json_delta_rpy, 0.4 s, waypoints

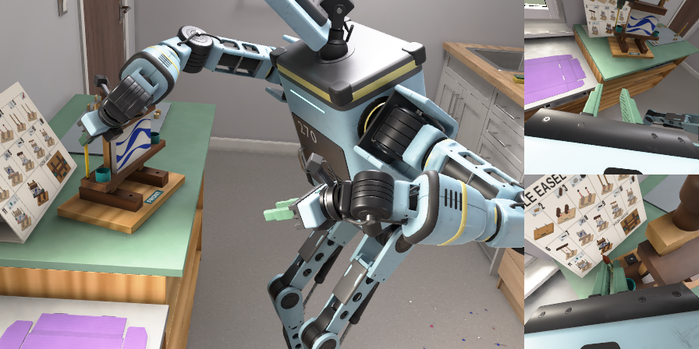R 672 -147 236, 38 -61 -70, -85 -53 0, 7. L 390 313 248, 43 -75 -49, -87 -50 0, 32. Base. Camera 830 1068 765, -42 -79 -45, -90 43 8

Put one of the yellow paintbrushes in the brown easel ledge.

{"right": {"position": {"x": 0.2, "y": -0.1, "z": -4.5}, "rotation": {"roll": 0.4, "pitch": -0.3, "yaw": 0.0}, "grip": 0.04}, "left": {"position": {"x": -0.1, "y": -0.3, "z": 0.6}, "rotation": {"roll": 0.3, "pitch": -0.4, "yaw": -0.1}}, "base": {"forward": 0.1, "left": 0.4, "turn_left": 0.0}}
